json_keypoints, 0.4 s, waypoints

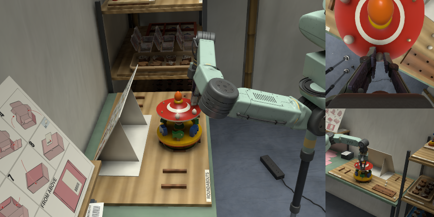R 514 -355 190, 18 2 -98, 16 -99 1, 16. Base. Camera 933 808 916, -20 -83 -53, -96 27 -6
{"arm": {"points": [492.7, -357.3, 307.7, 511.2, -336.9, 189.5, 517.0, -372.5, 189.8]}, "base": [0.0, 0.0, 0.000]}

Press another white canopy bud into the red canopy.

{"arm": {"points": [493.4, -357.6, 312.8, 511.8, -340.4, 194.6, 516.6, -369.0, 194.7]}, "base": [0.0, -0.1, 0.000]}
